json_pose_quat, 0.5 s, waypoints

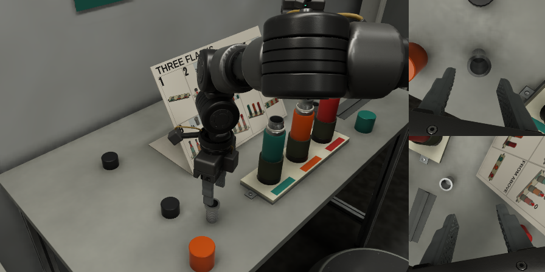R 417 -251 258, 0 2 -100, 99 14 0, 48. L 554 251 97, 1 0 -100, -21 -98 0, 53. Base. Camera 434 860 687, 18 -79 -58, -97 -23 0
{"right": {"position": [0.417, -0.251, 0.258], "rotation": [0.006, -0.657, -0.754, -0.007], "gripper": 0.048}, "left": {"position": [0.554, 0.251, 0.097], "rotation": [0.001, -0.994, 0.106, -0.003], "gripper": 0.053}, "base": [0.000, 0.000, 0.000]}

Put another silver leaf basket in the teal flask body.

{"right": {"position": [0.438, -0.382, 0.272], "rotation": [0.002, -0.657, -0.754, -0.004]}, "left": {"position": [0.558, 0.246, 0.091], "rotation": [0.001, -0.994, 0.106, 0.001]}}
